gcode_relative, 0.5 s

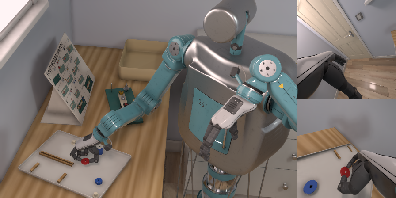R 469 -312 54, 0 1 -100, 68 -73 -1, 17, tips 17 24 107, 17 68 108, 6 45 63. L 426 266 504, 0 0 -100, -100 0 0, 96, tips 15 12 123, 21 -106 124, 4 -106 125. Base. Camera 1133 767 1188, -56 -62 -55, -76 65 5

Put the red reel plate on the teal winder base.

T1 G91 G1 X-78.4 Y-74.3 Z44.1 A0.0 B-0.2 C-2.9 S1.6
